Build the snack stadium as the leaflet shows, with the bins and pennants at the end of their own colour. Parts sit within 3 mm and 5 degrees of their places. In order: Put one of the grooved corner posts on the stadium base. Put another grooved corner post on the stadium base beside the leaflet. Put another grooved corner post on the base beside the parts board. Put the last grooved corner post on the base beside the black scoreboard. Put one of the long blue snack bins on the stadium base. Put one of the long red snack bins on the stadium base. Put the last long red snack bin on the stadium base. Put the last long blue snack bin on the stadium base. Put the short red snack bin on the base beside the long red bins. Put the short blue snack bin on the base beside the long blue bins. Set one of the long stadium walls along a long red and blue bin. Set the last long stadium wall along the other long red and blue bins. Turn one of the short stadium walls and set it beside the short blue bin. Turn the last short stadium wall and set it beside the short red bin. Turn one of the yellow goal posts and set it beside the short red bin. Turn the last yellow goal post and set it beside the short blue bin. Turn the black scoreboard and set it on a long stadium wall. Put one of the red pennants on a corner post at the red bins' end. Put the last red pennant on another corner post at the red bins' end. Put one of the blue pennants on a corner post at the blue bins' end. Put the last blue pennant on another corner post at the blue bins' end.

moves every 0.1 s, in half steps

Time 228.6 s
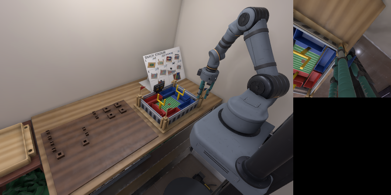C539 R607650449501600500590500544039e615526421

hold
hold
R500482500
R500462500
R500450500
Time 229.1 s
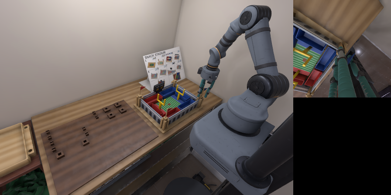C539 R607646449501600500590499544039e615523419

R500444500
R500426500
R496410502498500499540
R479406500498500499540
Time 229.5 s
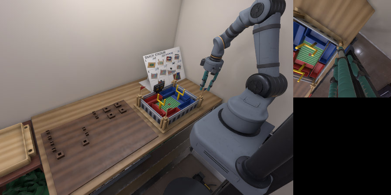C539 R607630449501600500590499544040e617515410

R459412499500500500540
R439424498498498499540
R427436496497500500537
R433450496
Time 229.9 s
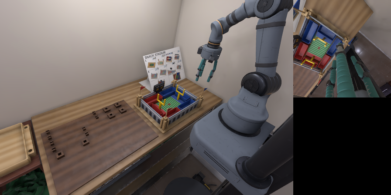C539 R595613449501600500590499544071e614509402

R449464499
R472482500
hold
hold
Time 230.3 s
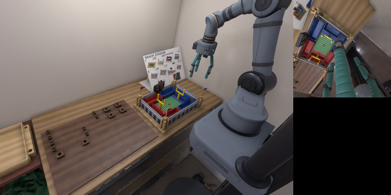C539 R588608448501600500590500543090e611509401

hold
hold
hold
hold
